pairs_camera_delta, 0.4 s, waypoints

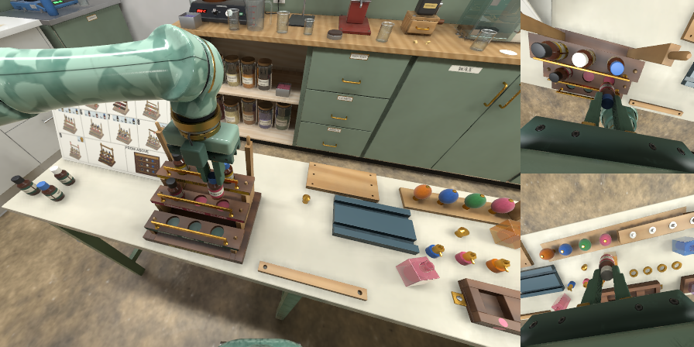R 632 16 412, 0 64 76, 97 18 -15, 19. L -94 6 412, -1 65 76, 97 18 -14, 19. Base. Head 0 50. Camera 518, 0 -64 -77

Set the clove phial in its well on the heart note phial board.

R: position x=-1 y=+0 z=-1 grip=-19 | L: position x=+4 y=+3 z=+6 rotation rx=+0.0 ry=+0.3 rz=-0.2 grip=-19 | base forward=+0 left=+0 turn_left=+0.0
